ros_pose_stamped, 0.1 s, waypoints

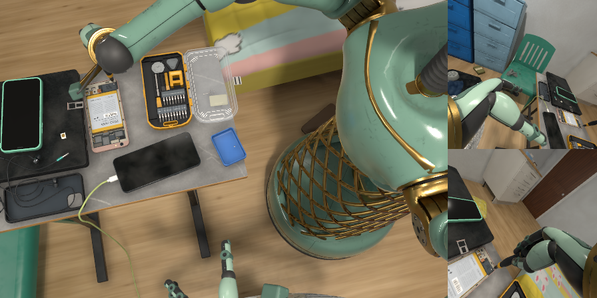R 527 -248 116, 4 -7 -100, 31 -95 8, 5, tips 12 30 104, 21 47 105, 5 49 105. L 425 166 212, 19 -87 -45, -88 -35 32, 81, tips 13 10 103, 18 -89 104, 3 -89 105. Camera 398 200 853, -7 -29 -95, -97 22 0
right_pose: {position: {x: 0.5269, y: -0.2481, z: 0.1159}, orientation: {x: 0.987, y: 0.155, z: 0.015, w: 0.036}}
right_gripper: {position: 0.0049}
right_thumb: {thumb_x: 0.0124, thumb_y: 0.0304, thumb_z: 0.1043}
right_index: {index_x: 0.0207, index_y: 0.0470, index_z: 0.1053}
right_middle: {middle_x: 0.0055, middle_y: 0.0488, middle_z: 0.1053}
left_pose: {position: {x: 0.4255, y: 0.1660, z: 0.2118}, orientation: {x: 0.747, y: -0.407, z: 0.341, w: 0.399}}
left_gripper: {position: 0.0806}
left_thumb: {thumb_x: 0.0127, thumb_y: 0.0103, thumb_z: 0.1033}
left_index: {index_x: 0.0178, index_y: -0.0890, index_z: 0.1043}
left_middle: {middle_x: 0.0034, middle_y: -0.0895, middle_z: 0.1053}

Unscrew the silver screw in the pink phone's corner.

right_pose: {position: {x: 0.5272, y: -0.2481, z: 0.1132}, orientation: {x: 0.986, y: 0.159, z: 0.015, w: 0.035}}
right_gripper: {position: 0.0000}
right_thumb: {thumb_x: 0.0130, thumb_y: 0.0404, thumb_z: 0.1012}
right_index: {index_x: 0.0192, index_y: 0.0434, index_z: 0.1037}
right_middle: {middle_x: 0.0052, middle_y: 0.0437, middle_z: 0.1031}
left_pose: {position: {x: 0.4254, y: 0.1658, z: 0.2119}, orientation: {x: 0.747, y: -0.407, z: 0.342, w: 0.399}}
